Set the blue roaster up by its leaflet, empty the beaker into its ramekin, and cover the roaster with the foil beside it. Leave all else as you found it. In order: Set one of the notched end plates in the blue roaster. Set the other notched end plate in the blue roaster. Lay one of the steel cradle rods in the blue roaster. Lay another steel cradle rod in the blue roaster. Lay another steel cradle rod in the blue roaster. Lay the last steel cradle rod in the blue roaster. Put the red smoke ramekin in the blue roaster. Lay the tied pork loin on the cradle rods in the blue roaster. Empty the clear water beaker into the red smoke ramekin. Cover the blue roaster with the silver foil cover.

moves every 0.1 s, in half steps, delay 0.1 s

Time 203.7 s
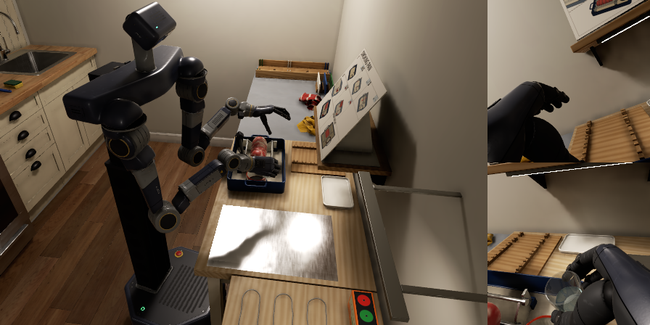C535 R523707542519571568598487485041t515515625i521570625m504572625r487569622l472568609e431707467 L540696609566573484425566491096t515509624i521397625m504396625r488396622l473398604e441709567

R474504505496488500500
hold
hold
hold
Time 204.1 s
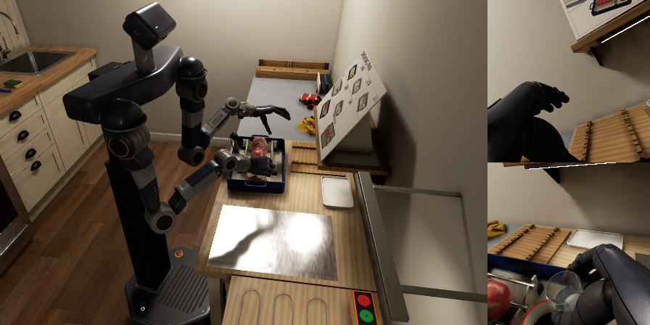C535 R518707543515573567599487493041t514515625i521570625m504572625r487569622l472568609e428708466 L540696609566573484425566491096t515509624i521397625m504396625r488396622l473398604e441709567

R498498499491500497500
R496498499482500491500t501512498i499495499
R496498500474500488500
R497498501471500487500
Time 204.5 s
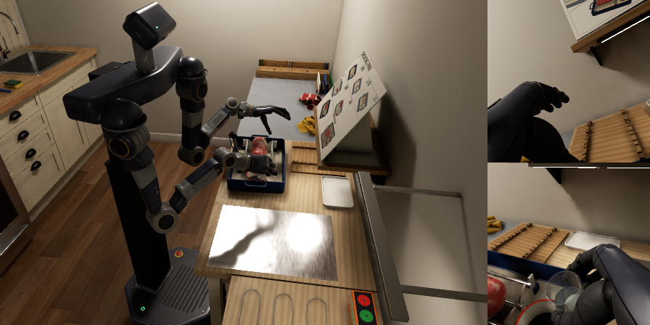C535 R518708542518578560598482494041t515515624i521570625m504572625r487569622l472568609e429707466 L540696609566573484425566491096t515509624i521397625m504396625r488396622l473398604e441709567

R497496501468500484500
R497496501468500484500
R495498502467500486500
R495498502467500486500e525492501
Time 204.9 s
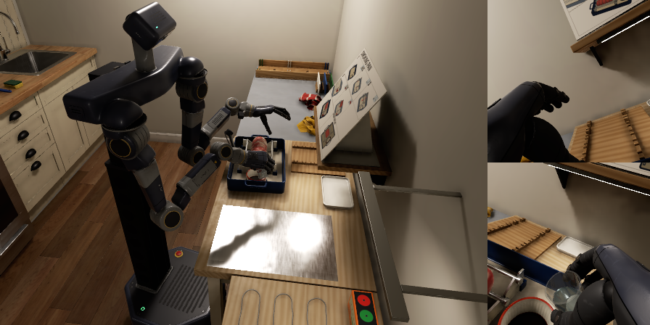C535 R519708542527588540595470500041t515515624i520570625m504572625r487569622l472568609e433706467 L540696609566573484425566491096t515509624i521397625m504396625r488396622l473398604e441709567

R497498503471500485500
R497502503473500486500
R495504502474500488500
R495504502474500488500
